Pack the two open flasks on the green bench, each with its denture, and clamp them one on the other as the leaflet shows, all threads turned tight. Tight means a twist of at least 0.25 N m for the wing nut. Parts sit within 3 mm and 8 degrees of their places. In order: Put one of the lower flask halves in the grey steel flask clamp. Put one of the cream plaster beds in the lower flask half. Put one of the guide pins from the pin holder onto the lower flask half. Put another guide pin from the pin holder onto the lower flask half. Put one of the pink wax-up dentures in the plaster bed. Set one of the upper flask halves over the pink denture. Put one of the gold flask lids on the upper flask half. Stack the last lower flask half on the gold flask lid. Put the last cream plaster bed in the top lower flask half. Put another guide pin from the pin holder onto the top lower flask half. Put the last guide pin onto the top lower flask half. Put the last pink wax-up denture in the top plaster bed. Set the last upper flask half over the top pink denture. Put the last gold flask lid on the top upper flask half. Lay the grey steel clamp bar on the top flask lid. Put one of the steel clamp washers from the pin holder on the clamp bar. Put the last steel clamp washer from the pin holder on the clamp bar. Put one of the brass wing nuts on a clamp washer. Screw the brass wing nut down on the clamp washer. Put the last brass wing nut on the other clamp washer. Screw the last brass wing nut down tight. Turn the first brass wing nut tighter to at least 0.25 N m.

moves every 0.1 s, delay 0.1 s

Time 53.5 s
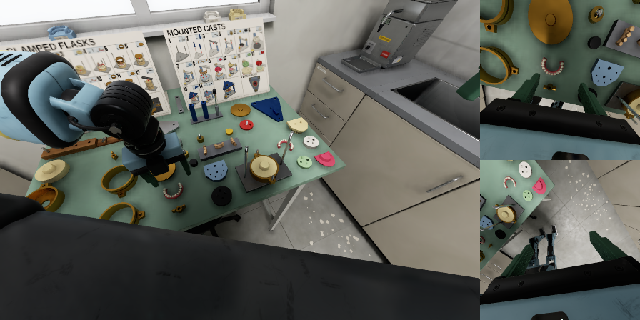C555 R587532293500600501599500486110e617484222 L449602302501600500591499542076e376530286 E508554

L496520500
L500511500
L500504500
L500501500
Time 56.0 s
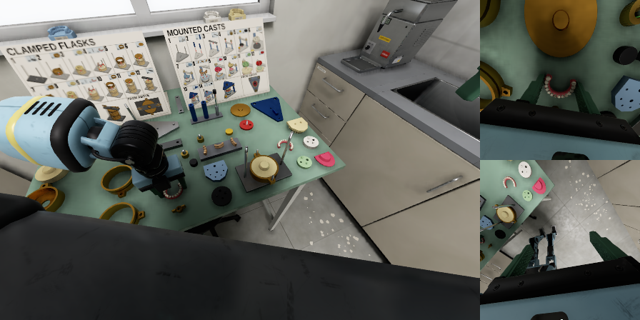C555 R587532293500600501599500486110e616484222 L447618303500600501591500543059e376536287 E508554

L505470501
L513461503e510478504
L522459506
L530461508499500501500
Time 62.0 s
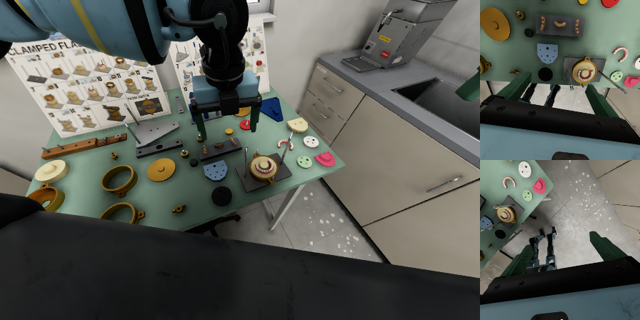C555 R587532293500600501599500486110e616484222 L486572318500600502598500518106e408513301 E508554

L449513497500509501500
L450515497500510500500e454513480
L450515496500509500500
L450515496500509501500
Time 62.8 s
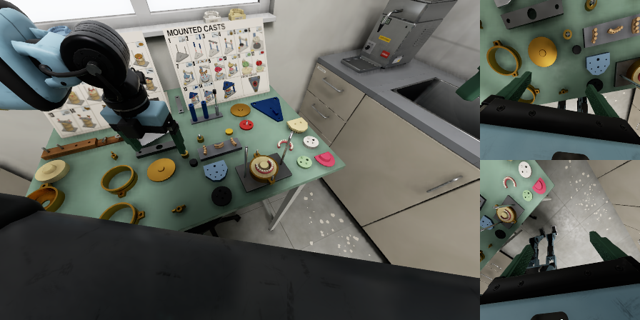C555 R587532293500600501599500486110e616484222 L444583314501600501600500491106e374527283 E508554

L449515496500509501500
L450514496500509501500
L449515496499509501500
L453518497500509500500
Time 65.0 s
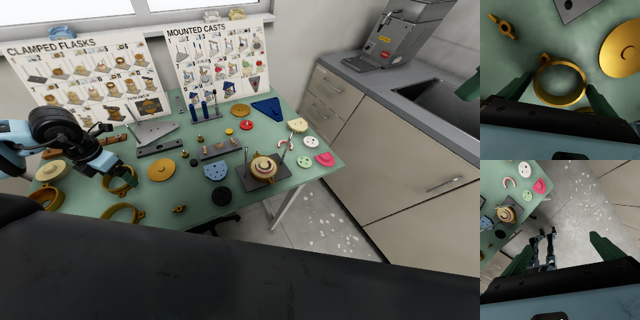C555 R587532293500600501599500486110e616484222 L404615311501600499594499467106e355545253 E508554

L500500499500500500476
hold
hold
hold
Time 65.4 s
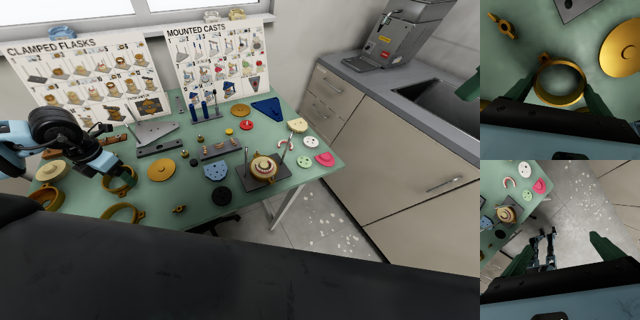C555 R587532293500600501599500486110e616484222 L404615311501600500594499467092e355545253 E508554

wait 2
L503485501
L508470501
L522465502
L537468503e509484528
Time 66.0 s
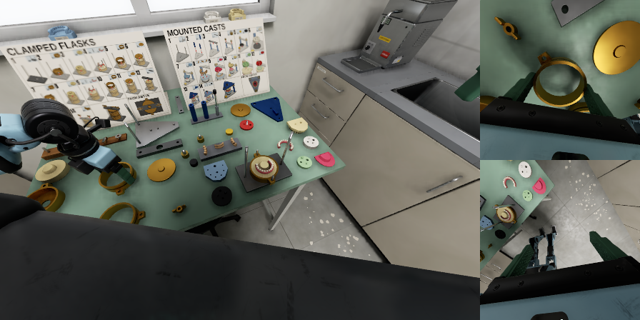C555 R587532293500600501599500486110e617484222 L406607311501600500594499467092e356543255 E508554

L546472504500501501500
L549474505
L551477504
L551477504e528479539
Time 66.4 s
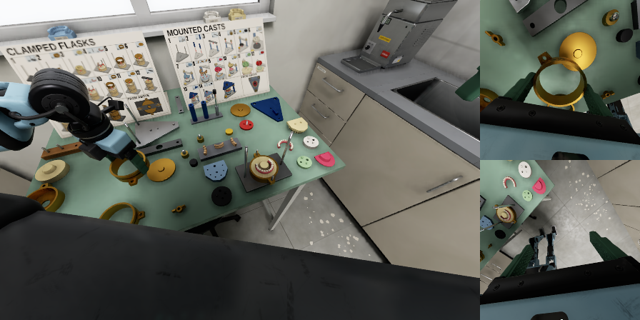C555 R587532293500600501599500486110e616484222 L423596312500600500594500466092e362537267 E508554

L551476504500501499500e531476536
L551476504e534476534
L550477504e537478532
L550476504e539479529
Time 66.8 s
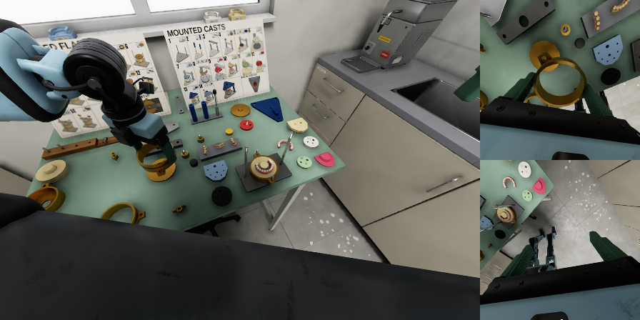C555 R587532293500600501599500486110e616484222 L448585314500600499594500465092e380524288 E508554

L550476504501501500500e542479526
L550477504e544480523
L551476504
L551477504
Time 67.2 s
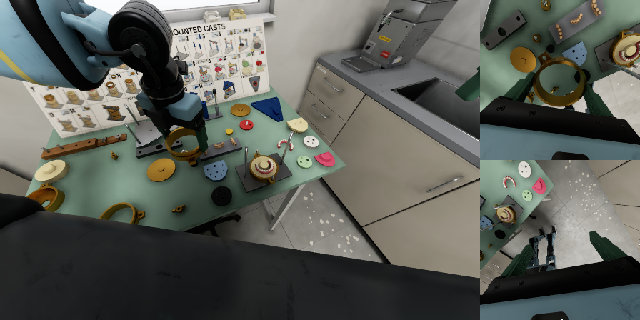C555 R587532293500600501599500486110e616484222 L470575316499600500594501465092e399515298 E508554

L551482504
L551487504500501500500
L553490504
L554492504e552493506
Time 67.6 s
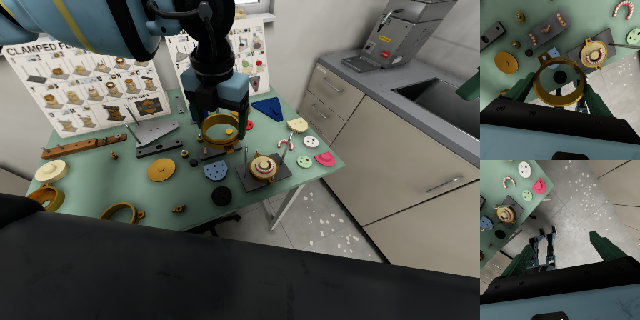C555 R587532293500600501599500486110e616484222 L493568318499600500593501464092e421512304 E508554

L551498504e549496503
L546507503501501499500
L533525503
L519540502
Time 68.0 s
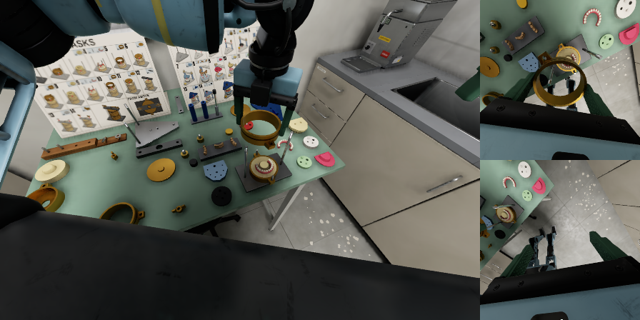C555 R587532293500600501599500486110e616484222 L514569320499600501593501463092e440513306 E508554

L507549501
L501550500
L499543500
L499530500
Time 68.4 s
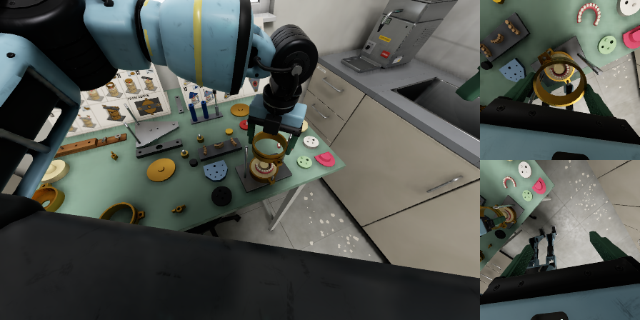C555 R587532293500600501599500486110e616484222 L518588320499600501593501463092e443521308 E508554

L500516500
L499508499
L499502500
L500501500
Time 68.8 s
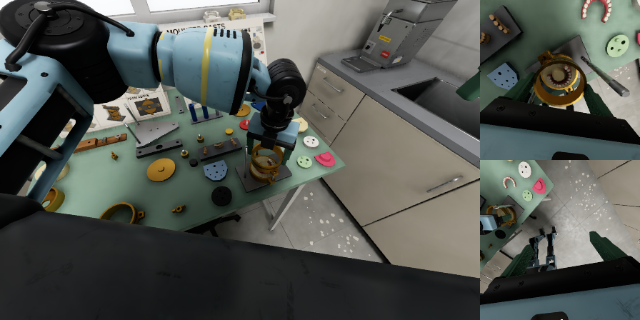C555 R587532293500600501599500486110e616484222 L518597320499600501593501463092e444526309 E508554

L500500500
hold
hold
hold
hold
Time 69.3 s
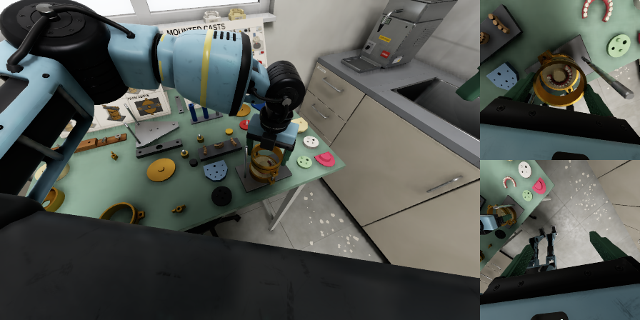C555 R587532293500600501599500486110e616484222 L518598320499600501593501463092e444527309 E508554

L499500500499500500500
L499503499
L499509499
L500514499
L500515500
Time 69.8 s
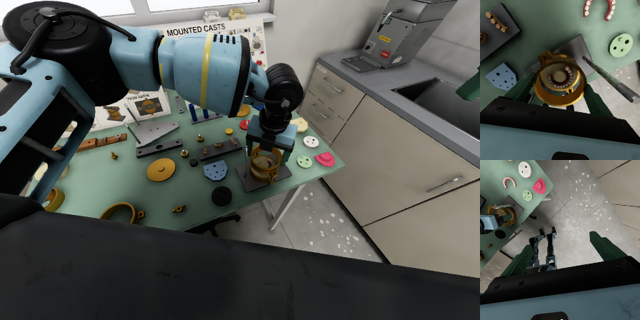C555 R587532293500600501599500486110e616484222 L517601320499600500593501463092e444529310 E508554

L500514500
L500508500e501502500
L500502500e501497499
hold
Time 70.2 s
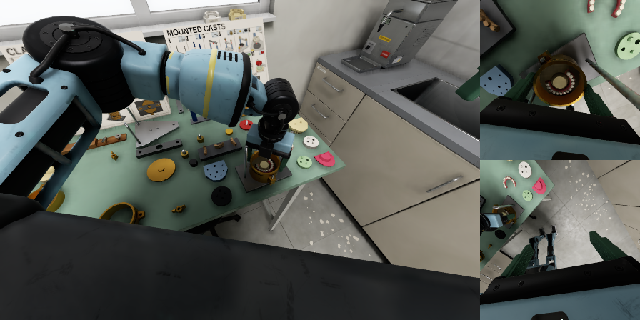C555 R587532293500600501599500486110e616484222 L517606320500600500593500463092e444531310 E508554

hold
L500500500500500500510
L500500500500500500508
hold
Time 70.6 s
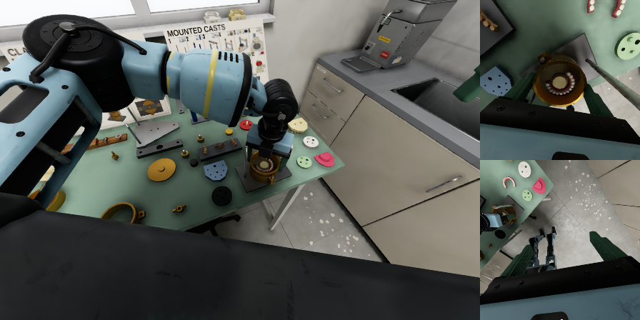C555 R587533293500600501599500486110e616485222 L517606320500600500593500463101e444531310 E508554

hold
L500498500
L499484500
L497469500500500500506
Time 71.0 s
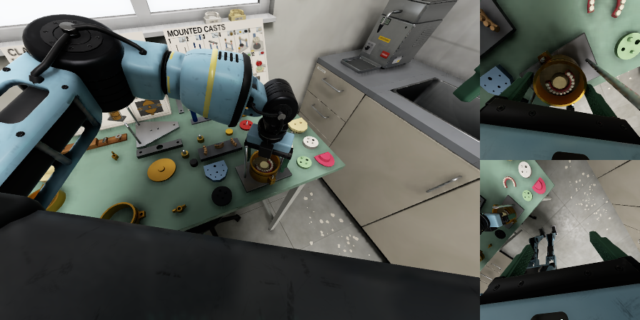C555 R587532293500600501599500486110e616485222 L517605320499600500593500463100e444529310 E508554

L488459500
L478455501
L473452502
L471454501
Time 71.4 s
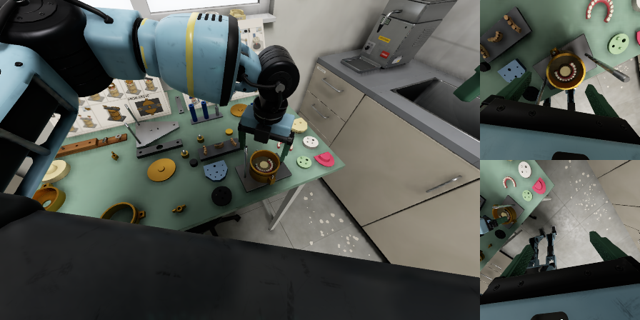C555 R587532293500600501599500486110e616485222 L511587321500600500593500463106e434519308 E508554

L465464501
L459477501
L451489501e454494489
L447497501e451499487
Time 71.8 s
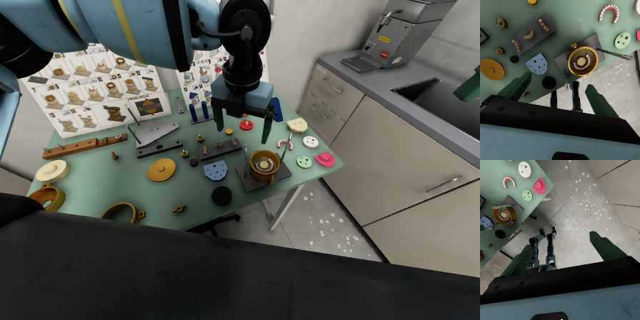C555 R587532293500600501599500486110e616485222 L494573321500600500593500463106e416514304 E508554

L447506501e451506486
L450514501500501501500
L452522501
L453527501
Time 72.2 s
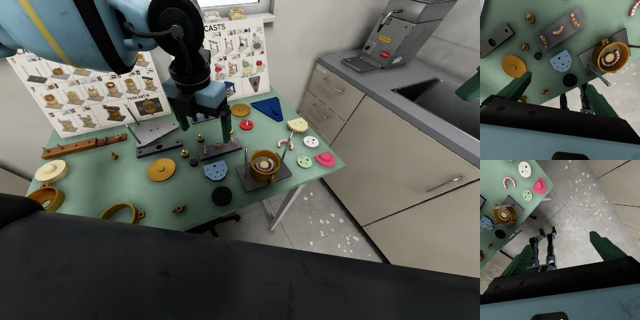C555 R587532293500600501599500486110e616484222 L472576321500600500593500462106e396518298 E508554

L453530501500500500500
L453529501e464518479
L453529501e466517477
L454529501e468519475
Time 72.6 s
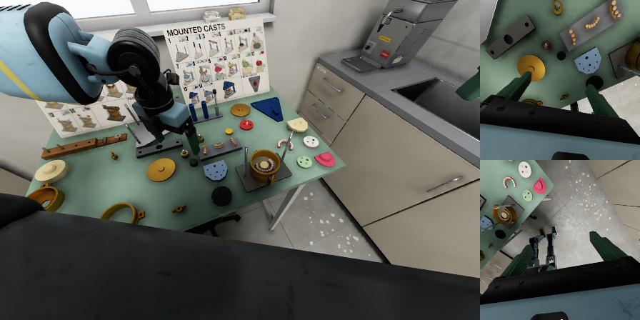C555 R587532293500600501599500486110e617484222 L451589321500600500593500462106e380527289 E508554

L457531500e472520476
L462532500e478518479
L476530501
L490526501
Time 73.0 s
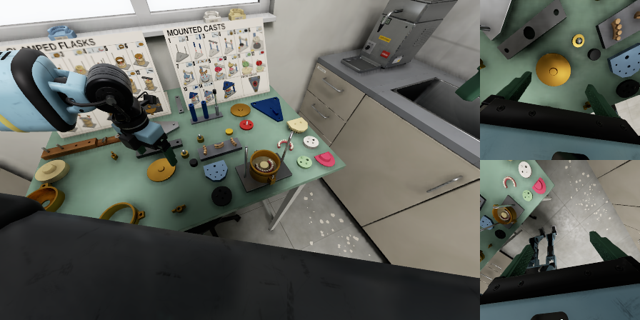C555 R587532293500600501599500486110e617484222 L434603321500600500593500462106e370535280 E508554

L498517500
L500508500
L500503500
L500501500
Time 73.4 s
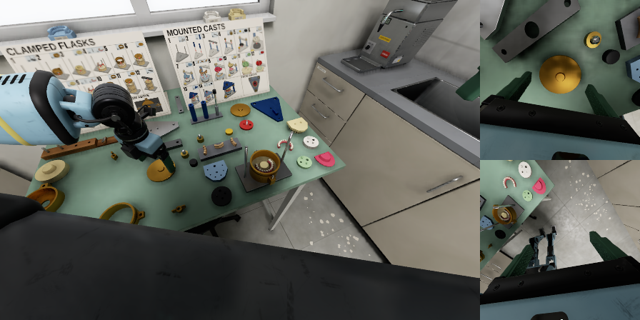C555 R587532293500600501599500486110e616484222 L432609321500600500593500462106e370537280 E508554

hold
hold
hold
L501506500
L501513500
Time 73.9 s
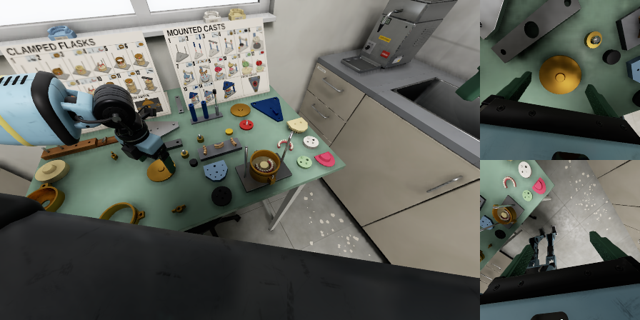C555 R587532293500600501599500486110e616484222 L432610321500600500593500462106e370537281 E508554

L500515500
L500513500
L500509500
L500505500
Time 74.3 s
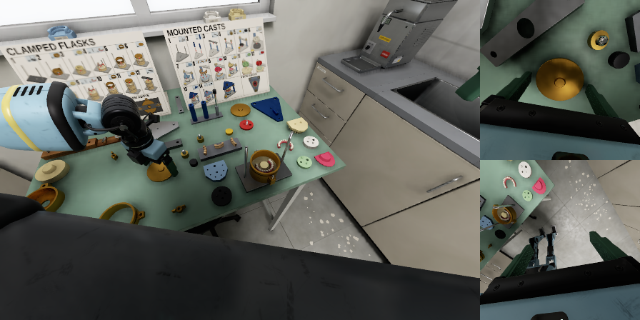C555 R587532293500600501599500486110e616484222 L432616321500600500593500462106e371539281 E508554

L500502500
hold
L500500500500500500476
hold
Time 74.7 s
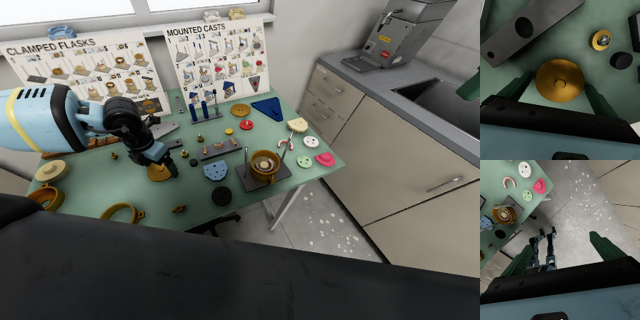C555 R587532293500600501599500486110e616484222 L432617321500600500593500462099e371539282 E508554

hold
hold
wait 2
L500483500
L502467500e498487496
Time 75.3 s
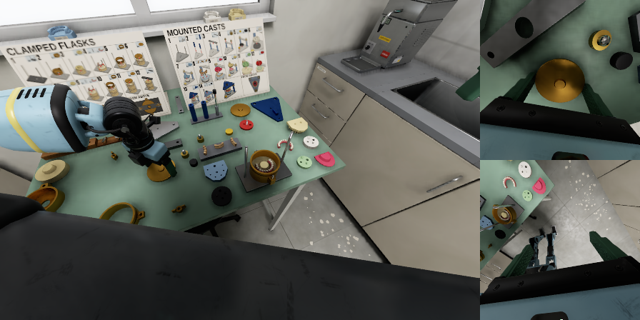C555 R587532293500600501599500486110e616484222 L432616321500600500593500462091e370539281 E508554

L511458500501501500500e503483501
L521457499e511481509
L534461500e520479518
L544467500500501500500e528480525
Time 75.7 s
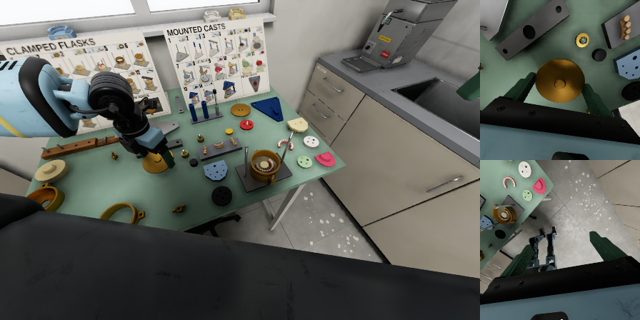C555 R587532293500600501599500486110e616484222 L439599321500600501592500462091e375531285 E508554

L547471499e533482526
L547470499500501500500e536480524
L548469499e536479521
L548470499500501499500e539480519
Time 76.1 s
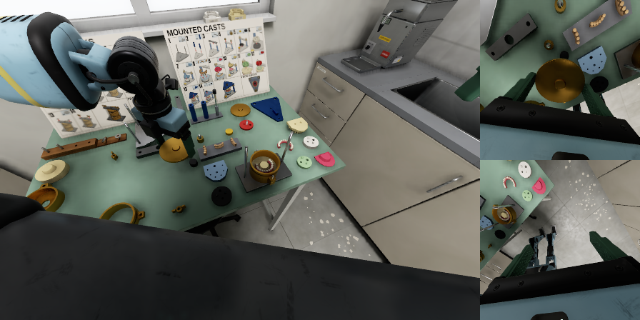C555 R587532293500600501599500486110e616484222 L459586321499600500592501460091e390522295 E508554

L547471499e541480516
L547471499501501500500
L548477498500502500500
L550481499
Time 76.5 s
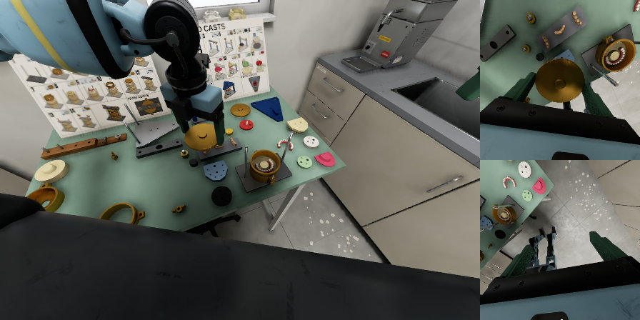C555 R587532293500600501599500486110e616484222 L477575320499600501591501459091e404515300 E508554

L553486499500501499500
L554490499501501500500
L552496499501501500500e550495504
L547504499500501500500e546499502
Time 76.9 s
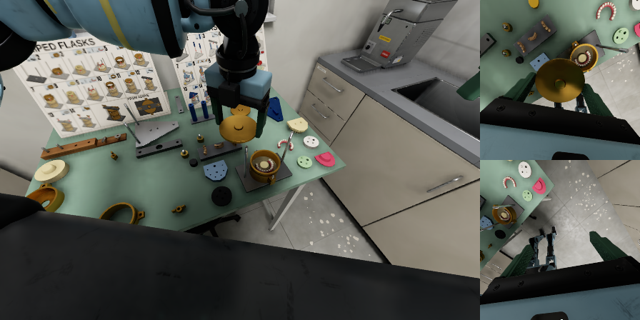C555 R587532293500600501599500486110e616484222 L503568320499600501590501457091e431511305 E508554

L536520499
L523537499500501499500
L510548501
L502550501
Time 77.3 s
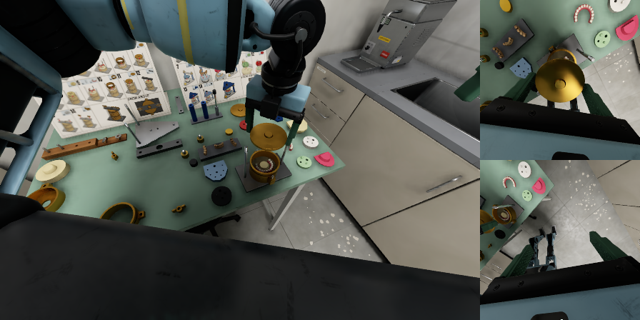C555 R587532293500600501599500486110e616484222 L517580320500600501590500456091e442519307 E508554

L499542500
L499530499
L499517499
L499508500
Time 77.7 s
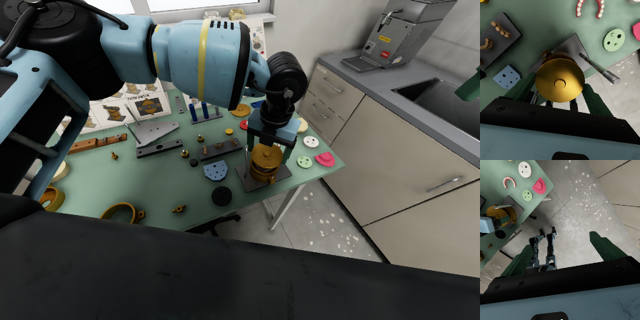C555 R587532293500600501599500486110e616484222 L517597320500600501590500456091e443526309 E508554

L500502501
hold
hold
hold
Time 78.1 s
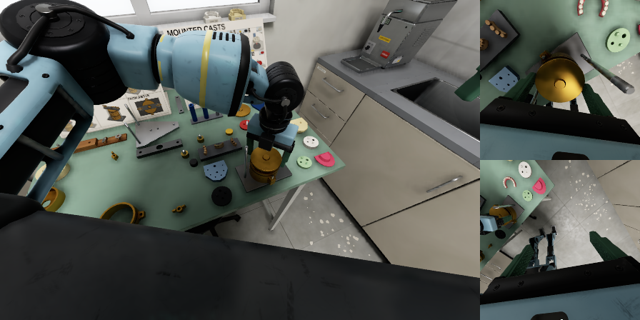C555 R587532293500600501599500486110e616484222 L517598320500600501590500456091e443527310 E508554

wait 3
L500501500
L499503499500499501500
L499507499
L500510500
L500507500
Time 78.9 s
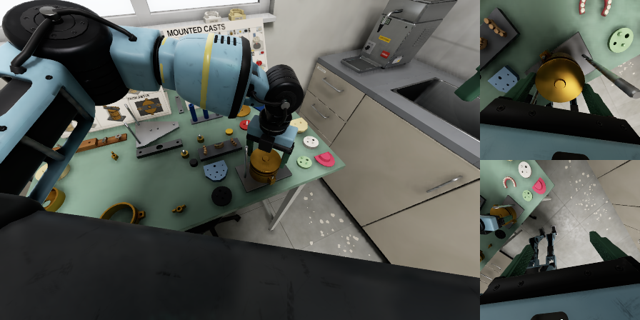C555 R587532293500600501599500486110e616484222 L517601320499600501590501457091e444528310 E508554

hold
hold
L500502499500501500510
L500502500500501500509
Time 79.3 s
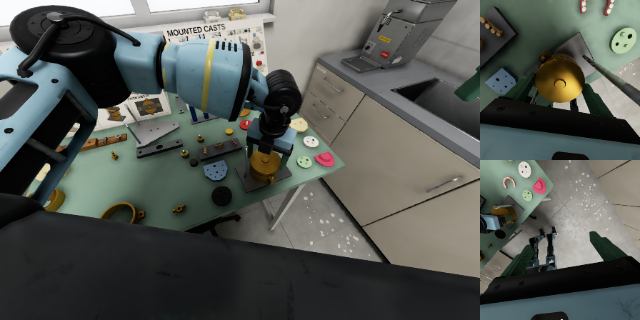C555 R587532293500600501599500486110e616484222 L517601320499600501590501457092e444529310 E508554

L500501500500500500500
hold
L499492500
L496477500
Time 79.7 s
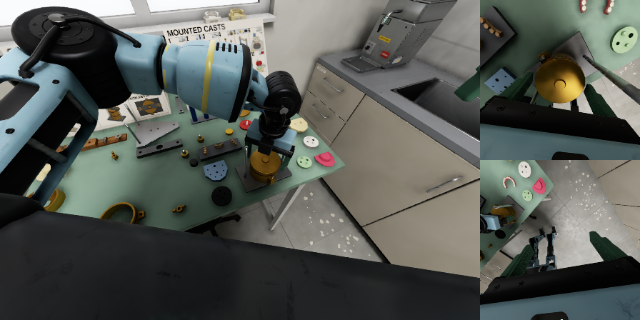C555 R587532293500600501599500486110e616484222 L517602320499600501590501456100e444528310 E508554

L488465498500500500506
L478460496e476473495
L470458495
L467457495
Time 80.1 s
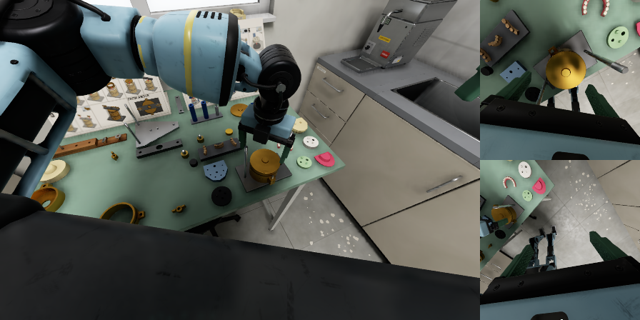C555 R587532293500600501599500486110e616484222 L510586319500600501590501456106e434518307 E508554

L464464494
L458476493500500501500
L453488492
L449496492
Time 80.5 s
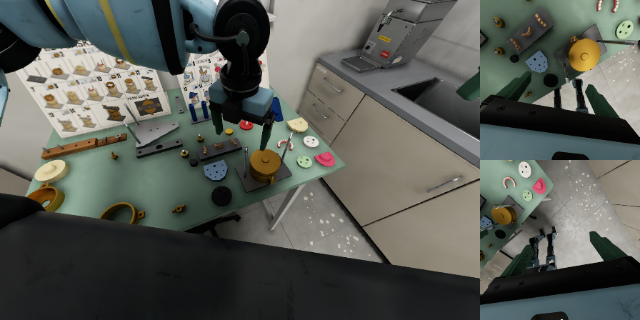C555 R587532293500600501599500486110e616484222 L493573315499600501590501456106e415512303 E508554

L447502492e450502483
L447507491
L448509491
L447510491
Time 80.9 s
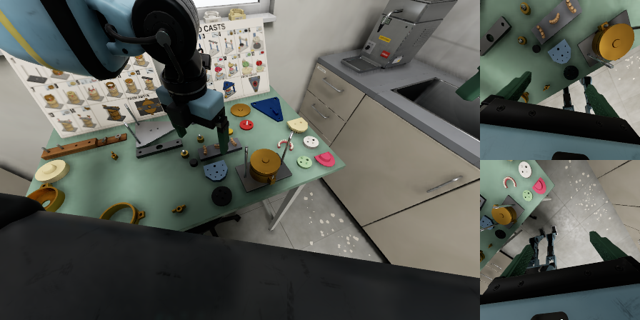C555 R587532293500600501599500486110e616484222 L471574312500600501590501456106e393516295 E508554

L447510491
L447510491
L446509491e457518462
L447509491
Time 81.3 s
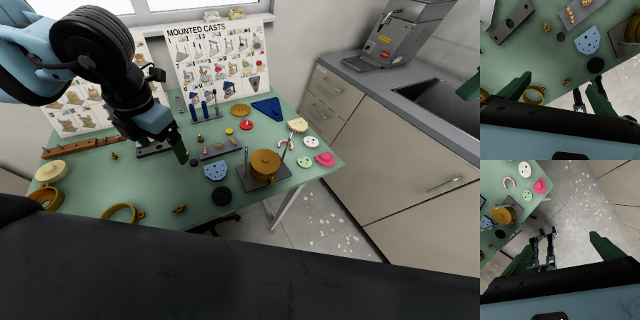C555 R587532293500600501599500486110e616484222 L447579307500600501590500456106e372524280 E508554

L447509491
L447510491
L447509491
L447509491
